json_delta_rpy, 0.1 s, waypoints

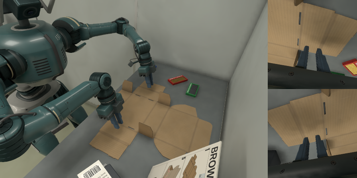R 467 -70 66, 30 1 -95, 12 99 4, 18. L 508 253 67, 29 -7 -95, 12 99 -3, 20. Base. Camera 682 -477 596, -28 75 -60, 93 37 3

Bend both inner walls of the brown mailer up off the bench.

{"right": {"position": {"x": -8.7, "y": -65.8, "z": -8.8}, "rotation": {"roll": 2.3, "pitch": 2.8, "yaw": 0.3}, "grip": 0.46}, "left": {"position": {"x": 5.6, "y": 65.6, "z": -8.7}, "rotation": {"roll": -1.6, "pitch": 3.8, "yaw": 0.0}, "grip": 0.45}, "base": {"forward": -0.4, "left": 0.3, "turn_left": 0.0}}
